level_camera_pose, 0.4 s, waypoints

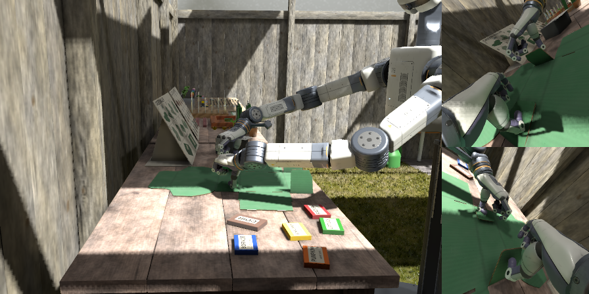R 23 370 1489, -24 94 -26, -62 -35 -70, 31, tips 15 15 107, 16 79 107, 6 44 75, -10 40 66, -21 39 60. L 14 406 1355, -27 89 38, 50 46 -73, 30, tips 15 -16 107, 16 -78 107, 6 -44 74, -10 -41 67, -21 -39 60. Base. Camera 428, 0 21 98, 100 0 0
R506593622476594474438465430031t500500500i500500500m500500500r500500500l500500500 L504602589473589538550546427030t500500500i500500500m500500500r500500500l500500500 B500500500

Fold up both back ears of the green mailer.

R505602615469588465442453433029t502501499 L504604589474588539550547427030t502500500
